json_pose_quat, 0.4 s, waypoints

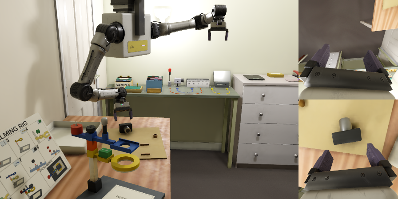R 83 -158 85, 41 -28 -87, -56 -83 0, 94. L 522 280 592, 4 -7 -100, -97 -25 -2, 94. Base. Camera 1199 -1383 691, -57 77 -28, 81 59 0
{"right": {"position": [0.083, -0.158, 0.085], "rotation": [0.076, 0.925, -0.281, 0.246], "gripper": 0.094}, "left": {"position": [0.522, 0.280, 0.592], "rotation": [0.013, 0.790, -0.612, 0.037], "gripper": 0.094}, "base": [0.000, 0.000, 0.000]}

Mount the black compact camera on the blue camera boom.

{"right": {"position": [0.109, -0.175, 0.031]}}
